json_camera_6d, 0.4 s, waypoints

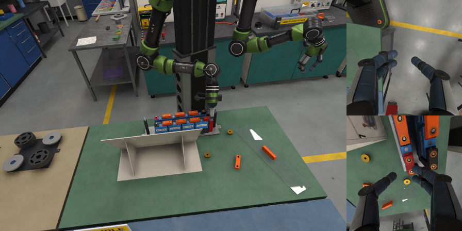R 196 -1 1013, 8 71 70, 7 -70 71, 32, tips 0 -25 146, 12 24 146, -12 24 146. L 733 -255 1055, 7 73 68, 99 -16 6, 29, tips 0 24 145, 12 -22 146, -12 -22 146. Base. Camera 859, -7 -72 -69
{"right": {"position": [0.196, -0.001, 1.013], "rotation": [-0.995, 0.005, 0.102, 0.069, -0.703, 0.708], "gripper": 0.032, "thumb": [0.000, -0.025, 0.146], "index": [0.012, 0.024, 0.146], "middle": [-0.012, 0.024, 0.146]}, "left": {"position": [0.733, -0.255, 1.055], "rotation": [-0.156, -0.670, 0.726, 0.985, -0.159, 0.065], "gripper": 0.029, "thumb": [0.000, 0.024, 0.145], "index": [0.012, -0.022, 0.146], "middle": [-0.012, -0.022, 0.146]}, "base": [0.000, 0.000, 0.000]}

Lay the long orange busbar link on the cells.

{"right": {"position": [0.234, 0.040, 0.965], "rotation": [-0.825, -0.348, 0.445, 0.561, -0.603, 0.567], "gripper": 0.033, "thumb": [0.000, -0.025, 0.145], "index": [0.012, 0.025, 0.146], "middle": [-0.012, 0.025, 0.146]}, "left": {"position": [0.734, -0.254, 1.055], "rotation": [-0.156, -0.670, 0.726, 0.985, -0.158, 0.065], "gripper": 0.029, "thumb": [0.000, 0.024, 0.145], "index": [0.012, -0.022, 0.146], "middle": [-0.012, -0.023, 0.146]}, "base": [0.000, 0.000, 0.000]}
